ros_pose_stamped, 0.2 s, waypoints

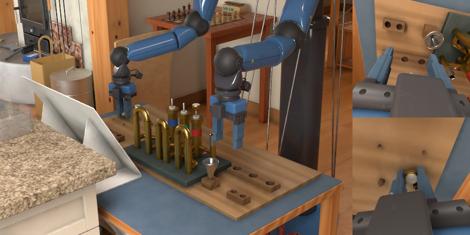R 484 -357 30, -1 0 -100, 32 -95 0, 23. L 611 309 173, 0 -1 -100, 0 -100 1, 64. Base. Camera 1667 1337 829, -60 -71 -37, -75 66 -3
right_pose: {position: {x: 0.4838, y: -0.3568, z: 0.0299}, orientation: {x: 0.987, y: 0.162, z: -0.003, w: 0.000}}
right_gripper: {position: 0.0234}
left_pose: {position: {x: 0.6108, y: 0.3088, z: 0.1730}, orientation: {x: 1.000, y: -0.001, z: -0.001, w: 0.003}}
left_gripper: {position: 0.0645}
base: {forward: 0.0000, left: 0.0000, turn_left: 0.000}

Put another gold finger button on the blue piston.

right_pose: {position: {x: 0.4884, y: -0.3210, z: 0.0699}, orientation: {x: 0.958, y: 0.288, z: -0.002, w: 0.000}}
right_gripper: {position: 0.0007}
left_pose: {position: {x: 0.6111, y: 0.3076, z: 0.1730}, orientation: {x: 1.000, y: -0.008, z: 0.001, w: 0.001}}
base: {forward: 0.0004, left: 0.0004, turn_left: 0.000}
